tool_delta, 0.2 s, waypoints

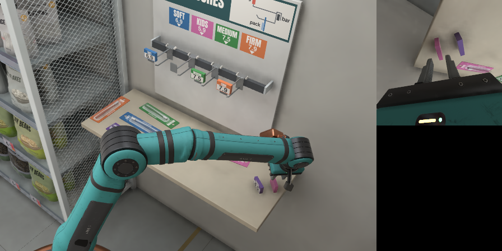R 371 1035 934, -3 93 37, -100 0 -10, 30. Camera 1111, 2 65 76, 100 -4 0

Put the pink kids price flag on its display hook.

R501500506
